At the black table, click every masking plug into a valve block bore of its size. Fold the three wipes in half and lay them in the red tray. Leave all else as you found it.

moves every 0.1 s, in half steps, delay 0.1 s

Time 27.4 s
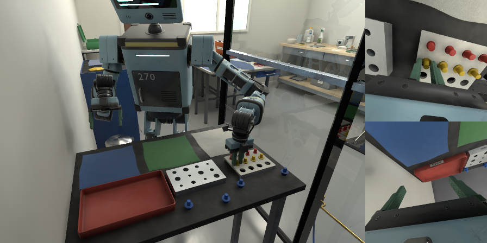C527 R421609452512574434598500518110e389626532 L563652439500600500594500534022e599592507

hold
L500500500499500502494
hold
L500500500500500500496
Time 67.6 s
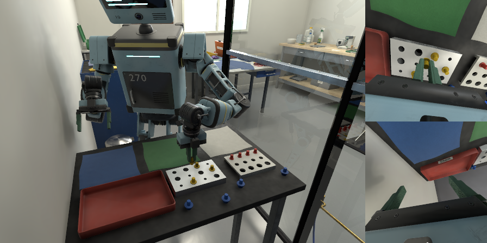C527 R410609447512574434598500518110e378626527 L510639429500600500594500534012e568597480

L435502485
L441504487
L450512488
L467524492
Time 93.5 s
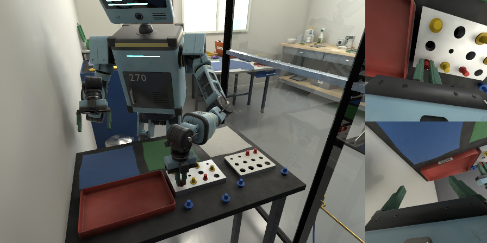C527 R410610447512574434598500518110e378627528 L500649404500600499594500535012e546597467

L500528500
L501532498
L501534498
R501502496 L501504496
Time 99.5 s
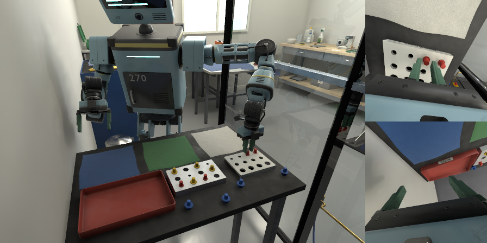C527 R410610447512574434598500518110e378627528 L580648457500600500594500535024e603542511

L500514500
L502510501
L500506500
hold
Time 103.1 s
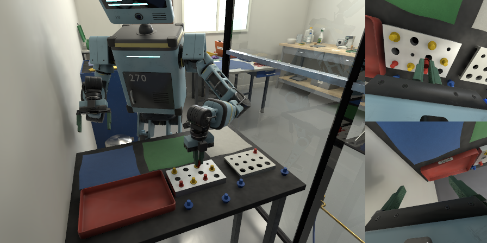C527 R410610447512574434598500518110e378627528 L517639423500600500594500534012e567598480

L466522482
L482532490
L494522498
hold
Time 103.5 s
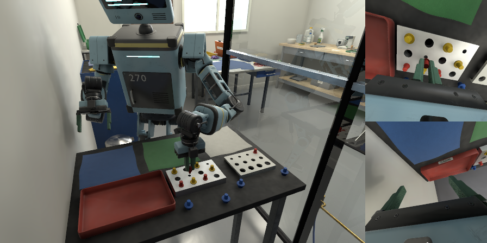C527 R410610447512574434598500518110e378627528 L509643419500600500594500534012e560600476

L500500500500498500500
hold
hold
hold
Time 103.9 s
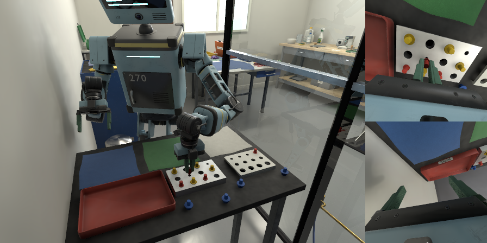C527 R410610447512574434598500518110e378627528 L509644419500600500594500535012e559600476

hold
L500504500
L501508498
L500510500
L500510500
L500512500
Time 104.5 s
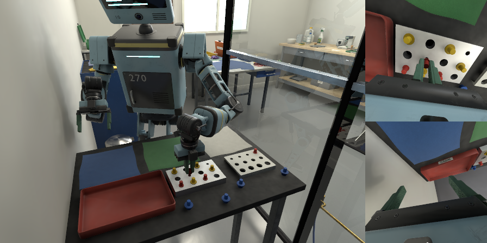C527 R410610447512574434598500518110e378627528 L509645418500600500594500535012e559601476

L500512500
L500510500
L500512500
L500512500
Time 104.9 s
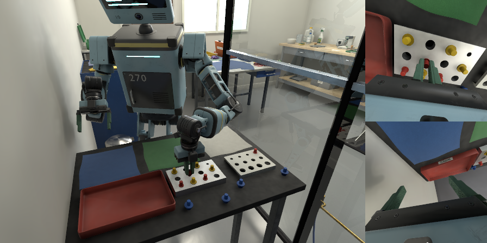C527 R410610447512574434598500518110e378627528 L509647419500600500594500535012e559601477

L500512500
L500514500
L500516500
L500518500
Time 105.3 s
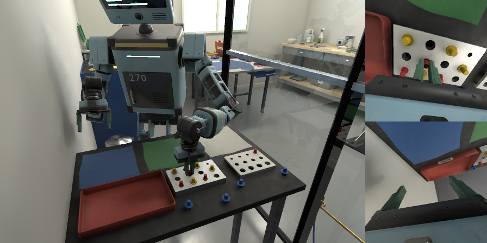C527 R410610447512574434598500518110e378627528 L509648419500600500594500535012e559601477

L500520500
L500518500
L500518500
L500522500
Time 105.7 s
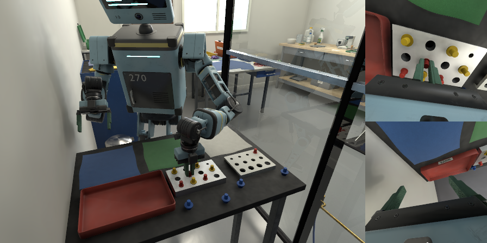C527 R410610447512574434598500518110e378627528 L509649419500600500594500535012e559602477

L500524500
L500528500502500501500
L500530500
L500530500
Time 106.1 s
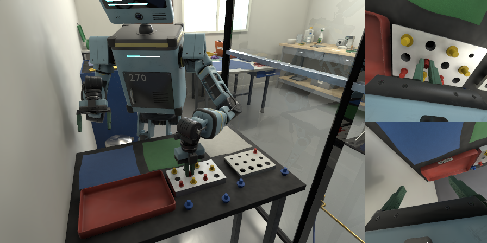C527 R410610447512574434598500518110e378627528 L509649419500600500594500535013e559602477

L500532500
L500534500
R501502496 L501502496
L501502498
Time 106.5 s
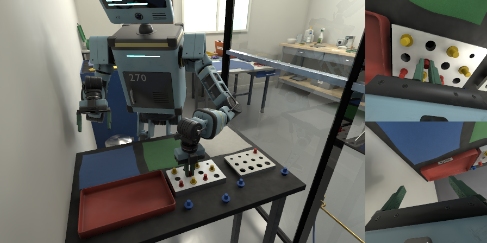C527 R410610448512574434598500518110e378627528 L509649419500600499594501535012e559602477

hold
hold
hold
hold
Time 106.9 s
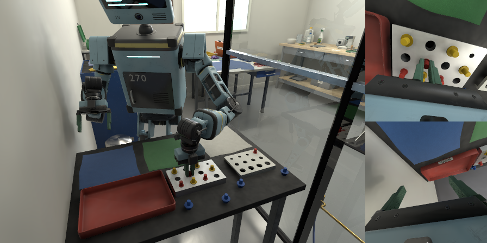C527 R410610447512574434598500518110e378627528 L509649419499600501594500534012e559602477

L500500500
L500498500
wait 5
L500500500
hold
hold
hold
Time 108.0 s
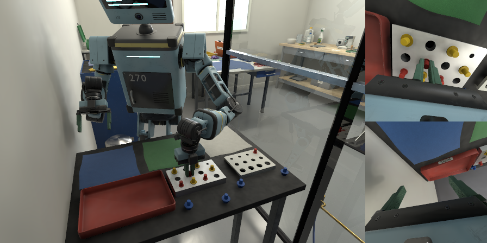C527 R410610447512574434598500518110e378627528 L509649419499600500594500535012e559602477

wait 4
L500500500500500500512
hold
hold
hold
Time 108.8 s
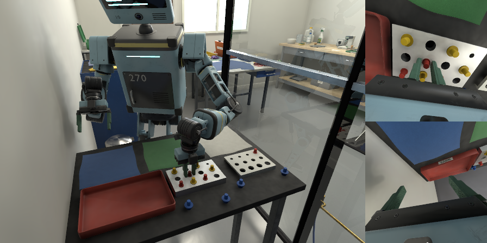C527 R410610447512574434598500518110e378627528 L509649418499600500594501535024e559602477

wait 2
L500482500
L503464502
L514458507498500499500
L529466515
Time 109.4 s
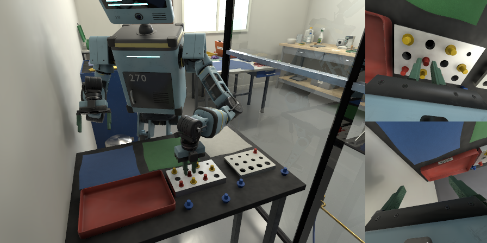C527 R410610447512574434598500518110e378627528 L509645419499600500594501535024e559601477

L546478521
L556492528
L565498532
L569500534
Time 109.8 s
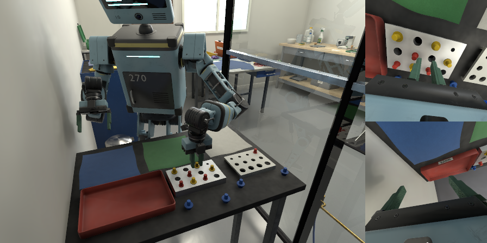C527 R410610447512574434598500518110e378627528 L518641423500600500594500535024e568599481

L572500537
L573500538
L578500538
L580500539
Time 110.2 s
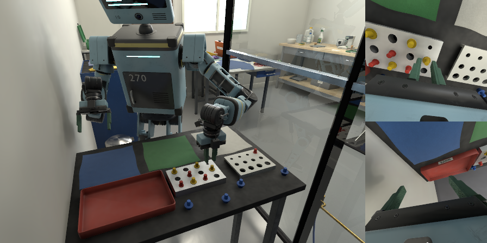C527 R410610447512574434598500518110e378627528 L533640431500600500594500535024e581594491

L581498541
L581498541e561428553
L580500539e557414551
L580500539
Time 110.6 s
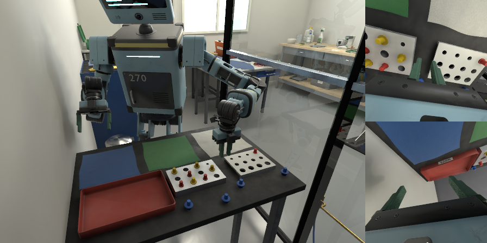C527 R410610447512574434598500518110e378627528 L551640440500600500594500535024e594582504

L578500538
L575500536500502500500
L571500534
L568500532
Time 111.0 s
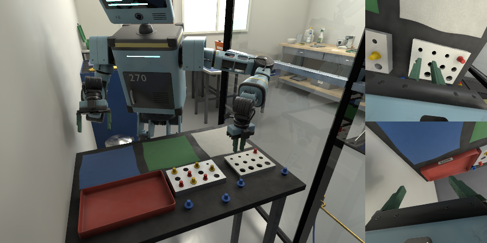C527 R410610447512574434598500518110e378627528 L568641449500600500594500534024e603557511

L565500532
L564500531
L559502528
L549508524
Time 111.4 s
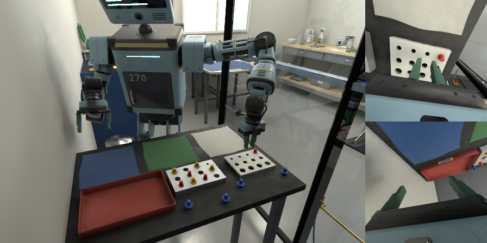C527 R410610447512574434598500518110e378627528 L582641456500600500594500534024e601533509

L535520516
L522528510
L510532507
L503530502
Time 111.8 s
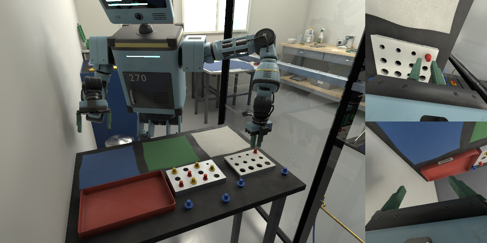C527 R410610447512574434598500518110e378627528 L590644460500600500594500534024e601532510

L500524500
L500518500
L500514500
L500510500
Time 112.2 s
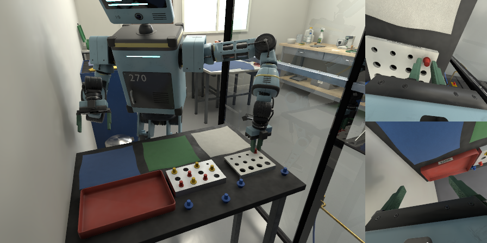C527 R410610447512574434598500518110e378627528 L590650460500600500594500534024e602537510

L500506500
hold
hold
L500500500500500500494
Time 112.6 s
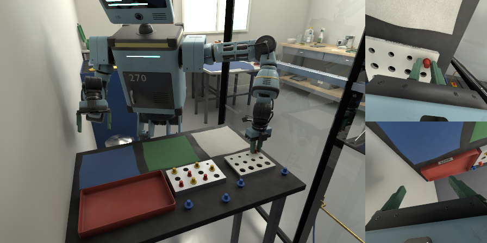C527 R410610447512574434598500518110e378627528 L590651460500600500594500534024e602538510

hold
hold
L500500500500500500494
hold
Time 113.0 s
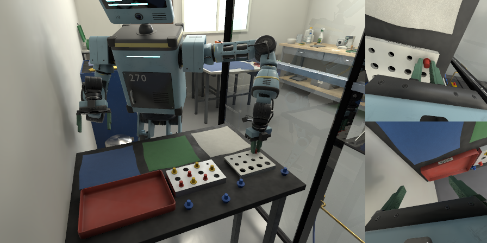C527 R410610447512574434598500518110e378627528 L590651460500600500594500534013e602538510

L500500500500500500496
hold
L500500500500500500496
hold
L500500500500500500504
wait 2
L500480500
L498462499498498499500
L493448496
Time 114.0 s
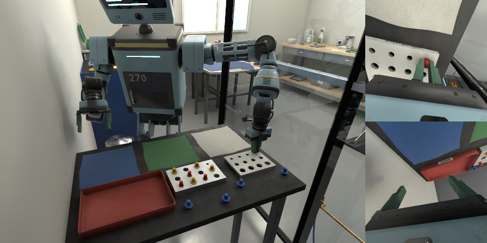C527 R410610447512574434598500518110e378627528 L590650461500600500594500534012e602537510

L483448496
L463460487
L440480478
L426496474
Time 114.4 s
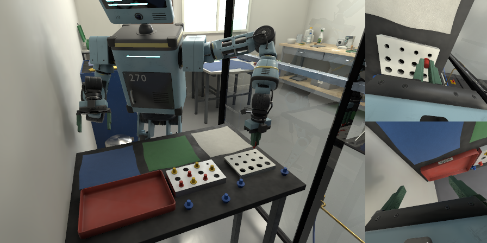C527 R410610447512574434598500518110e378627528 L586640459500600499594500535012e600528510

L420500472
L424500473
L432500476
L435500478e501662520
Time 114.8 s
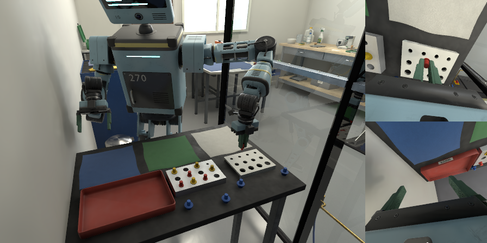C527 R410610447512574434598500518110e378627528 L570639453500600500594500535012e602542509

L432500476e481666507
L427500472500500500500
L421500471e455604460
L418504471e449582451
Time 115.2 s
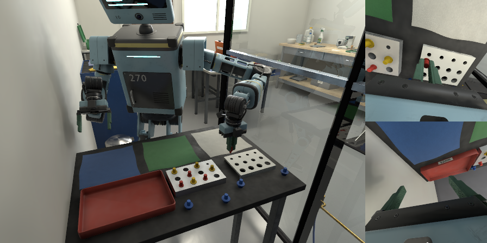C527 R410610447512574434598500518110e378627528 L557639448500600499594500535012e599574510

L421502473
L428502475
L435508478
L444512479
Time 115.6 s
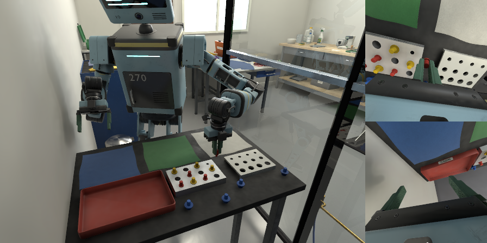C527 R410610447512574434598500518110e378627528 L538639441500600500594500535012e588589499

L463524487
L480532494
L494520498
L500506500500500500500
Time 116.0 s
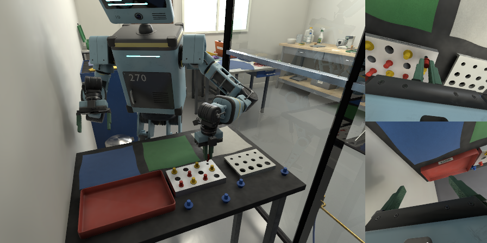C527 R410610447512574434598500518110e378627528 L529643438500600500594500535012e581596495

hold
hold
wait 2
L502504497502500501500
L503506495
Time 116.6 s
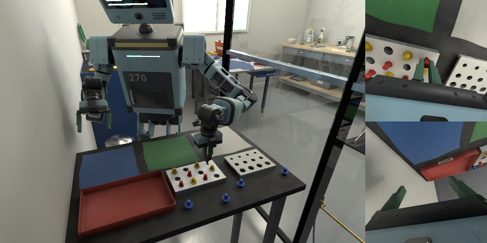C527 R410610447512574434598500518110e378627528 L529644438500600500594500535012e581596495

L502508497
L500510500
L499512502
L500512500
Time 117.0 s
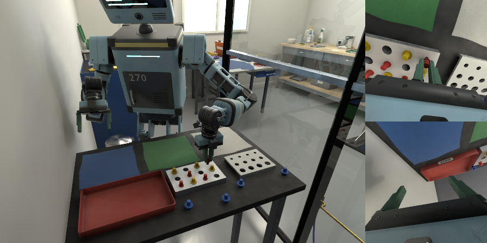C527 R410610447512574434598500518110e378627528 L530646437500600500594500535012e581597495

L500510500
L500512500
L500514500
L500514500
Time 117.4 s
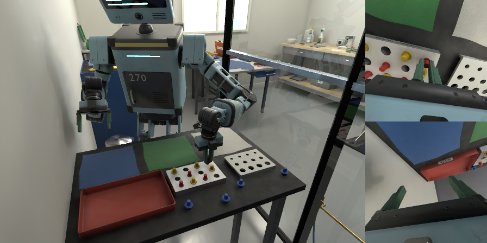C527 R410610447512574434598500518110e378627528 L530647437500600500594500535012e581597495

L500514500
L500516500
L500518500
L500520500
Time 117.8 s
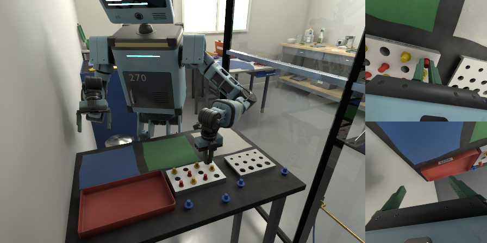C527 R410610447512574434598500518110e378627528 L530648437500600500594500535012e580597495

L500522500
L500524500
L500526500
L500524500
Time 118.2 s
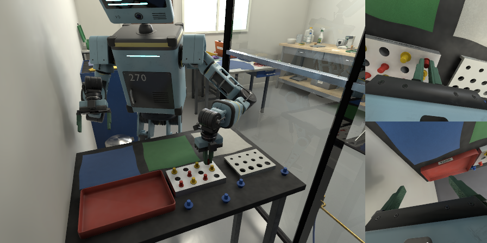C527 R410610447512574434598500518110e378627528 L530649437500600500594500535012e580598495

L500526500
L500528500
L500530500
L500532500
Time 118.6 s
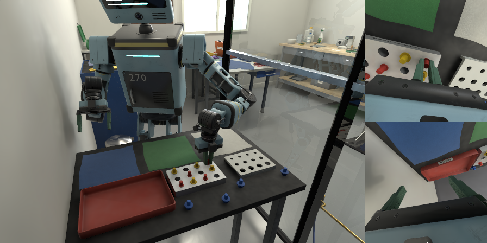C527 R410610448512574434598500518110e378627528 L530649437500600500594500535012e580598495

L502502497
L501502498
hold
hold
R500502500
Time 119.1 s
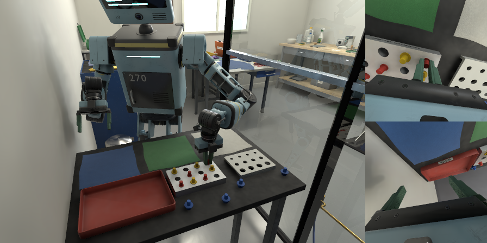C527 R410610447512574434598500518110e378627528 L530649437500600500594500535012e580598495

hold
hold
L500500500
L500496500
hold
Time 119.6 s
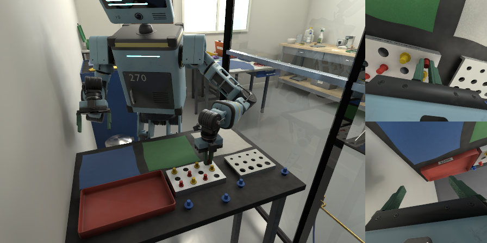C527 R410610447512574434598500518110e378627528 L530649437500600500594500535012e580598495

hold
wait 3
L500500500
hold
hold
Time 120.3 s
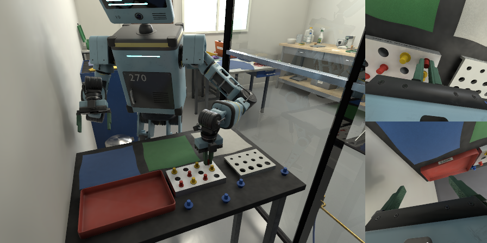C527 R410610447512574434598500518110e378627528 L530649437500600500594500535012e580598495

hold
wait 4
L500500500500500500512
hold
hold
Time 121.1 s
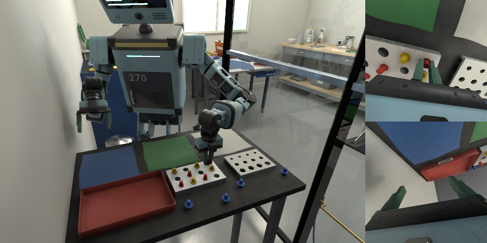C527 R410610447512574434598500518110e378627528 L530649437500600500594500535021e580598495

hold
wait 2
L500480500
L502462497
L516458484
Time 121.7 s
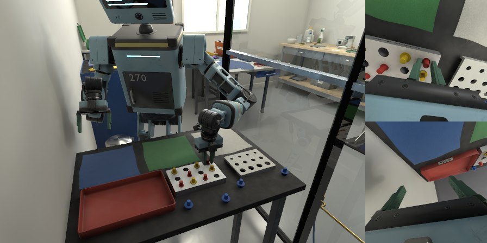C527 R410611447512574434598500518110e378627528 L530648437500600500594500535024e580597495

L531466473
L547480459
L557492452
L559498446
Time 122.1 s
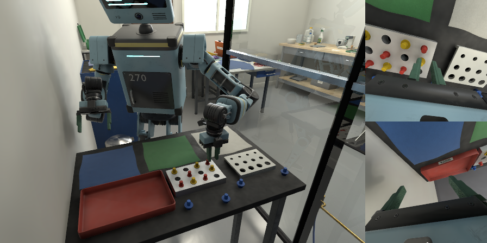C527 R410610447512574434598500518110e378627528 L536641432500600500594500535024e582594493

L559500446
L560500447
L559500448
L553506451
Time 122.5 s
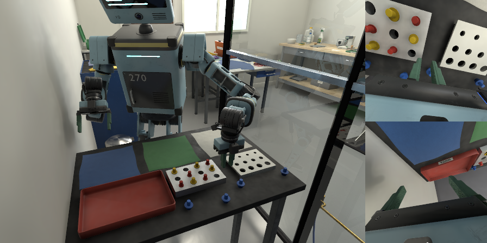C527 R410610447512574434598500518110e378627528 L549640420500600501594500535024e582591489

L545512458
L532522471
L520528482
L508522491
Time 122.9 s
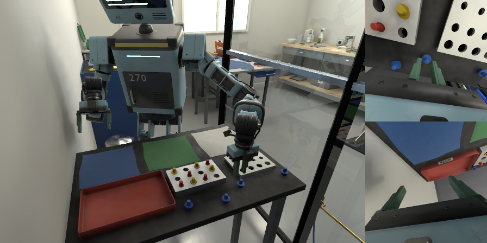C527 R410610447512574434598500518110e378627528 L559643411500600501594500535024e579590485

hold
hold
hold
hold
L501508498499500502500
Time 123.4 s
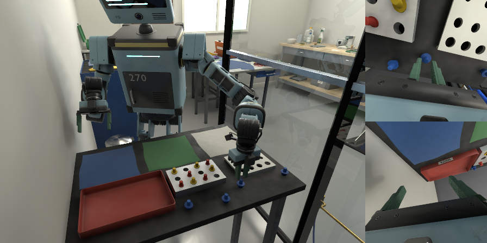C527 R410610447512574434598500518110e378627528 L560646410501600500594499535024e578590485

L501518498
L501526498
L501528498
L500526500
